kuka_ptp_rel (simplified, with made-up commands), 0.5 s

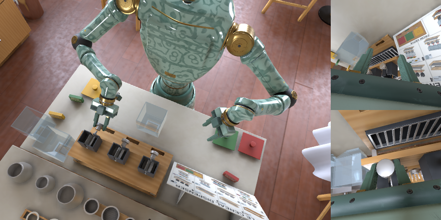R joints 44 42 -58 117 41 -93 91, 527 -191 153, 70 -1 -72, 0 100 -1, 36. L joints 28 61 -12 133 115 -112 30, 394 264 259, 23 -34 -91, 82 58 0, 56. Torso joints 330. Base. Camera 790 166 1153, -42 -10 -90, -38 92 7

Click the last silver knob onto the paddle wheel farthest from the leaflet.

R: PTP_REL {A1 2.88, A2 -1.14, A3 -0.86, A4 -4.24, A5 0.75, A6 2.58, A7 -1.99}
R: GRIP(26.1)
L: PTP_REL {A1 0.06, A2 0.04, A3 -0.01, A4 0.03, A5 0.06, A6 -0.01, A7 0.05}
